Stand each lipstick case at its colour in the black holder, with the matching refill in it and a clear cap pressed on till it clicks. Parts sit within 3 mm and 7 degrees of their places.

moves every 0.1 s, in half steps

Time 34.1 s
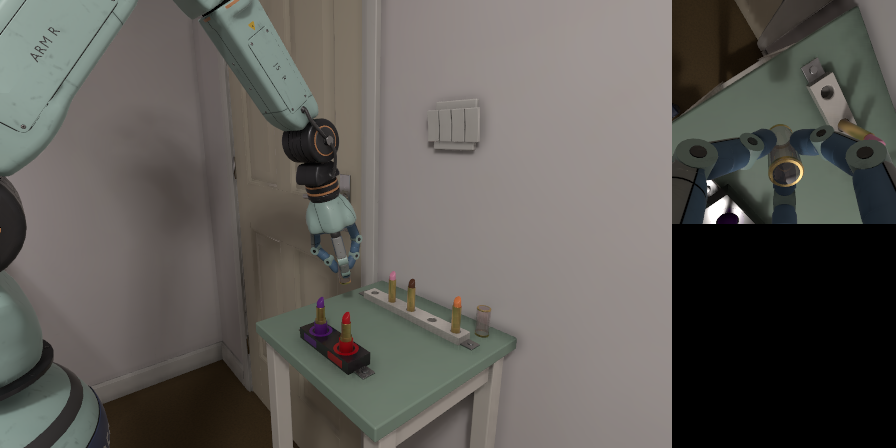C514 R501565421520597516592487462016t500485646i512507645m484510646e443443370

R472452414494500509500
R469468406494500509500t500520489i477488485m526483481
R469482406493500507500
R471490412494500506500
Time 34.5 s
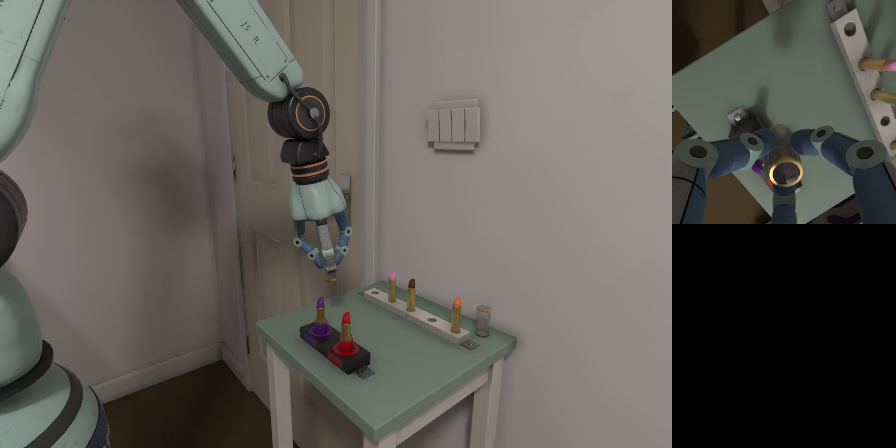C514 R494558402515598512592491463016t500485646i512507645m484510646e434436358

R479496436496500505500
R486500459
R496502482
hold
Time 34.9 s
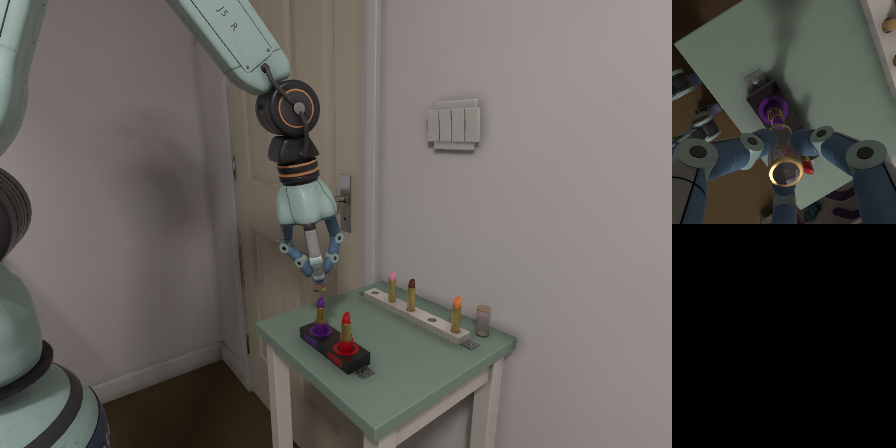C514 R491557392513599511593492463016t500485646i512507645m483510646e430434354

R500500500498500501500
hold
Ri477489485m527482480
R501502502498500501500
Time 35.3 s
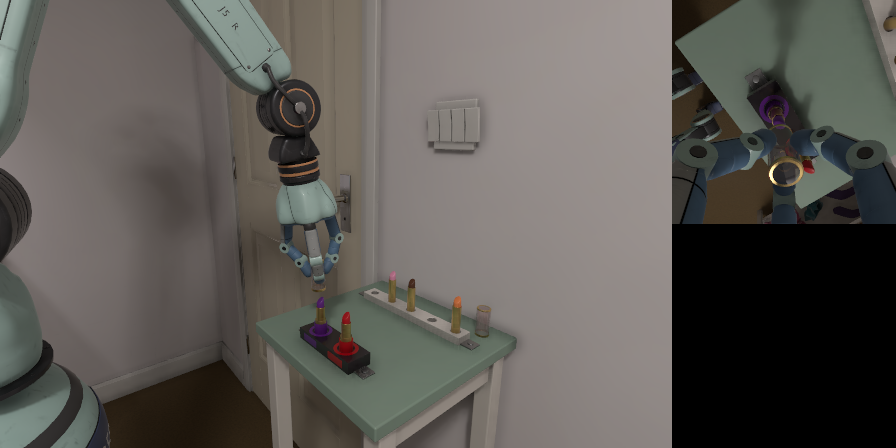C514 R491557392513599510593492463016t500485646i512507645m483510646e431434354

R503510505493500504500
R504518507490500506500
R504526507492500505500
R501532502
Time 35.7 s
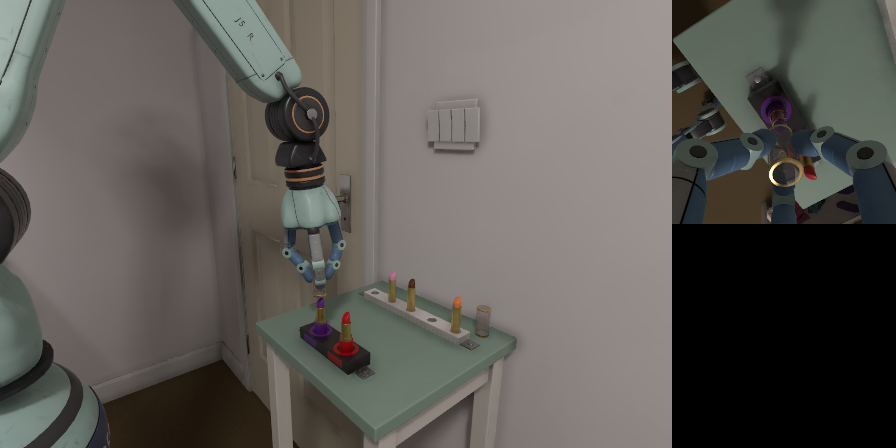C514 R491561393509599505593493463016t500485646i512507645m483509646e435436357

R500536500
R500536500t499520488i478488486m527483480
R500534500
R500528500
